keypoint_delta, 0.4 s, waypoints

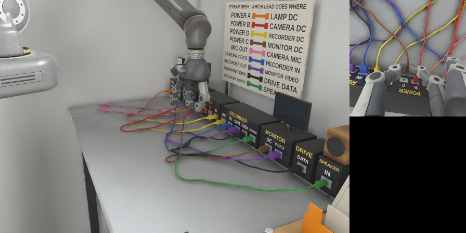R 72 336 1043, 0 100 0, -55 0 83, 7, tips 0 -17 176, 30 99 175, 0 13 178, -30 95 175. Base. Camera 1267, 0 34 94, 100 0 0

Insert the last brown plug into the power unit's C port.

R519522510497500508505500496t500516493i500500500m500474487r500500500
